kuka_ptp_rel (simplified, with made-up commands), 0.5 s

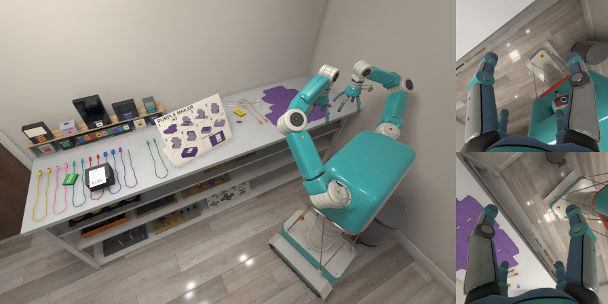R joints 103 95 -55 121 -53 110 149, 317 -338 253, 0 -1 -100, 0 100 -1, 126, tips 0 -73 123, 72 0 123, 0 72 123, -72 0 123. L joints 129 24 -64 74 -59 107 -3, 351 -45 310, 0 0 -100, 0 -100 0, 126, tips 0 73 123, 73 0 123, 0 -73 123, -73 0 123. Torso joints 299. Base. Camera -39 857 973, 52 -44 -73, -65 -76 0

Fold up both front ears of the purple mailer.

R: PTP_REL {A1 -0.09, A2 0.35, A3 0.07, A4 0.32, A5 0.12, A6 -0.10, A7 -0.06}
L: PTP_REL {A1 0.05, A2 -0.12, A3 -0.01, A4 -0.10, A5 -0.02, A6 -0.02, A7 0.02}
SET_base({forward 36.6, left 4.6, turn_left -11.41})
